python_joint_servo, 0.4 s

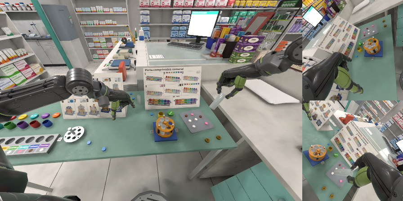R joints 100 57 -73 101 95 -77 9, 494 -219 300, 0 0 -100, 80 61 0, 12, tips 15 27 124, 15 63 125, 7 45 63, -10 43 56, -22 42 52. L joints 95 71 -81 130 84 -65 26, 402 202 201, 0 0 -100, -82 58 0, 65, tips 15 7 124, 15 -101 125, 6 -43 74, -10 -40 66, -21 -39 59. Torso joints 455. Base. Camera 105 15 552, 74 14 -65, 19 -98 0
right.servo_j([1.751, 0.998, -1.269, 1.764, 1.662, -1.352, 0.162])
right.gripper.move(0.012)
right.move_thumb(0.015, 0.027, 0.124)
right.move_index(0.015, 0.063, 0.125)
right.move_middle(0.007, 0.045, 0.063)
right.move_ring(-0.010, 0.043, 0.056)
right.move_little(-0.022, 0.042, 0.052)
left.servo_j([1.657, 1.243, -1.418, 2.262, 1.472, -1.143, 0.457])
left.gripper.move(0.065)
left.move_thumb(0.015, 0.007, 0.124)
left.move_index(0.015, -0.101, 0.125)
left.move_middle(0.006, -0.043, 0.074)
left.move_ring(-0.010, -0.040, 0.066)
left.move_little(-0.021, -0.039, 0.059)
torso.move(0.455)
base.move(0.000, 0.000, 0.000)

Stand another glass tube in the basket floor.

right.servo_j([1.747, 0.964, -1.294, 1.875, 1.556, -1.335, 0.257])
right.gripper.move(0.000)
right.move_thumb(0.015, 0.036, 0.123)
right.move_index(0.016, 0.054, 0.123)
right.move_little(-0.021, 0.041, 0.052)
left.gripper.move(0.064)
left.move_index(0.015, -0.102, 0.124)
left.move_middle(0.006, -0.043, 0.075)
